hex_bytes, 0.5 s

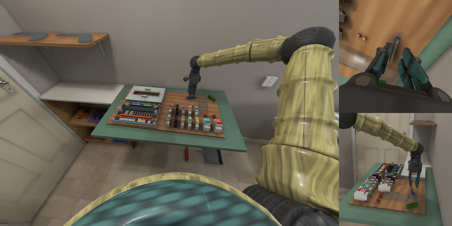R 180 541 766, 0 100 0, -8 0 100, 28. Base. Head -12 46. Camera 627, 0 72 69, 100 0 0

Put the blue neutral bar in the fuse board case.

7E07D79C6800800800BF7800800800800800
